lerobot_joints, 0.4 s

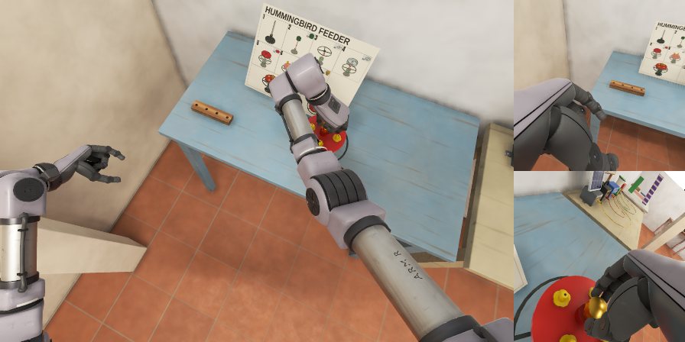R joints 50 -8 37 -36 -108 122, 594 -288 184, 0 0 -100, -50 -87 0, 28, tips 13 24 124, 22 66 126, 5 67 126, -12 42 56, -28 39 51. L joints 10 37 103 65 -71 23, 521 330 227, -9 -62 -78, -99 0 11, 31, tips 15 -15 125, 23 -79 126, 5 -43 74, -11 -40 66, -27 -38 59. Torso joints 618. Base. Camera 216 -8 855, 36 -5 -93, -15 -99 0
{"right_j1.pos": 49.8, "right_j2.pos": -8.1, "right_j3.pos": 37.0, "right_j4.pos": -35.8, "right_j5.pos": -108.1, "right_j6.pos": 122.1, "right_grip.pos": 29, "right_thumb_x.pos": 13.4, "right_thumb_y.pos": 23.8, "right_thumb_z.pos": 124.3, "right_index_x.pos": 22.1, "right_index_y.pos": 66.0, "right_index_z.pos": 126.1, "right_middle_x.pos": 5.0, "right_middle_y.pos": 66.8, "right_middle_z.pos": 125.9, "right_ring_x.pos": -11.7, "right_ring_y.pos": 41.9, "right_ring_z.pos": 56.2, "right_little_x.pos": -27.5, "right_little_y.pos": 39.1, "right_little_z.pos": 51.1, "left_j1.pos": 9.9, "left_j2.pos": 37.2, "left_j3.pos": 102.7, "left_j4.pos": 65.0, "left_j5.pos": -71.2, "left_j6.pos": 23.4, "left_grip.pos": 33, "left_thumb_x.pos": 15.2, "left_thumb_y.pos": -14.5, "left_thumb_z.pos": 124.7, "left_index_x.pos": 23.3, "left_index_y.pos": -78.6, "left_index_z.pos": 126.0, "left_middle_x.pos": 5.0, "left_middle_y.pos": -43.4, "left_middle_z.pos": 73.7, "left_ring_x.pos": -11.3, "left_ring_y.pos": -40.1, "left_ring_z.pos": 66.1, "left_little_x.pos": -27.1, "left_little_y.pos": -38.0, "left_little_z.pos": 58.9, "t1.pos": 617.6, "forward.pos": 0.0, "left.pos": 0.0, "turn_left.pos": 0.0}

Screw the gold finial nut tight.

{"right_j1.pos": 31.2, "right_j2.pos": -9.8, "right_j3.pos": 68.9, "right_j4.pos": -44.0, "right_j5.pos": -89.3, "right_j6.pos": 71.4, "right_grip.pos": 37, "right_thumb_x.pos": 13.7, "right_thumb_y.pos": 18.3, "right_thumb_z.pos": 124.2, "right_index_x.pos": 23.2, "right_index_y.pos": 71.8, "right_index_z.pos": 126.2, "right_middle_x.pos": 5.0, "right_middle_y.pos": 72.3, "right_middle_z.pos": 125.7, "right_ring_x.pos": -11.7, "right_ring_y.pos": 41.9, "right_ring_z.pos": 57.5, "right_little_x.pos": -27.5, "right_little_y.pos": 39.0, "right_little_z.pos": 52.0, "left_j1.pos": 9.9, "left_j2.pos": 37.1, "left_j3.pos": 102.6, "left_j4.pos": 65.0, "left_j5.pos": -71.2, "left_j6.pos": 23.3, "left_grip.pos": 33, "left_thumb_x.pos": 15.2, "left_thumb_y.pos": -14.6, "left_thumb_z.pos": 124.7, "left_index_x.pos": 23.1, "left_index_y.pos": -77.9, "left_index_z.pos": 125.9, "left_middle_x.pos": 5.0, "left_middle_y.pos": -43.2, "left_middle_z.pos": 73.5, "left_ring_x.pos": -11.4, "left_ring_y.pos": -40.0, "left_ring_z.pos": 66.2, "left_little_x.pos": -27.4, "left_little_y.pos": -37.9, "left_little_z.pos": 59.0, "t1.pos": 617.6, "forward.pos": 0.0, "left.pos": 0.0, "turn_left.pos": 0.0}
